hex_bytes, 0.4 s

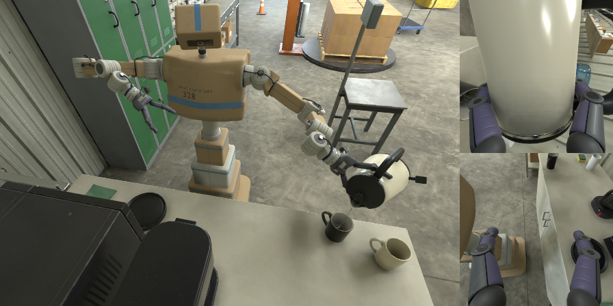R -297 593 807, 72 64 -28, -33 -3 -94, 126, tips 0 -74 146, 0 74 147. L 464 635 480, 80 39 -46, 38 -92 -12, 119, tips 0 62 148, 0 -74 145. Camera 1780, -2 70 71, 100 2 0

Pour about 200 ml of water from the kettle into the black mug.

8008008008008008000008008008008008008008018008008008008002BB800800800800800800
